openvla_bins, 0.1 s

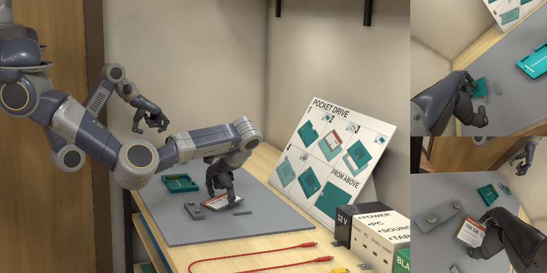R 45 171 1553, 11 94 31, -60 -19 78, 44, tips 15 6 125, 15 86 126, 6 44 67, -10 40 60, -21 39 55. L -182 -7 1880, 0 97 25, -96 7 -28, 30, tips 16 -15 107, 16 -78 108, 6 -44 74, -10 -40 66, -22 -39 60. Base. Camera 575, 0 -97 -25

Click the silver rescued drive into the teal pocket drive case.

128 120 126 123 128 135 78 128 128 128 128 128 128 128 128 128 128 128 128 128 128 128 128 128 128 128 128 128 80 128 128 128 128 128 128 128 128 128 128 128 128 128 128 128 128 128 128
